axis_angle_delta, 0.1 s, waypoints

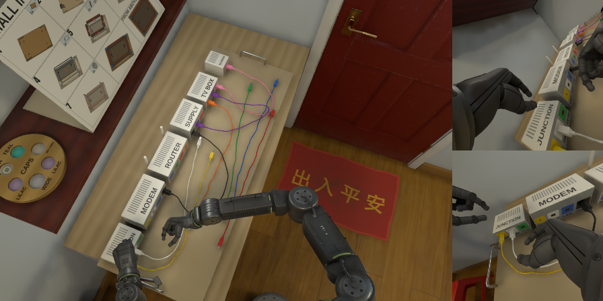R 592 10 113, -18 85 -49, 93 -2 -37, 13, tips 13 21 104, 13 57 105, 5 36 62, -8 34 56, -17 33 50. L 653 104 172, 41 -24 -88, -76 44 -47, 4, tips 13 -27 105, 13 -51 105, 6 -37 62, -8 -34 55, -18 -33 50. Base. Camera 309 81 1397, 26 -33 -91, -74 -67 3

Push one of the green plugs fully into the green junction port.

right position: -1.2 -10.5 -1.0; rotation: -0.11 -0.53 0.84 25.7; gripper: 1.4; thumb: 0.0 0.0 0.0; index: 0.0 0.1 0.0; middle: 0.0 0.0 0.0; ring: 0.0 0.0 -0.1; little: -0.1 0.0 -0.1
left rotation: 0.15 -0.11 0.98 0.5; gripper: 0.4; thumb: 0.0 0.1 0.0; index: 0.0 0.0 0.0; middle: 0.0 0.0 -0.1; ring: 0.0 0.0 0.0; little: 0.0 0.0 0.0
base: 0.0 0.0 0.0
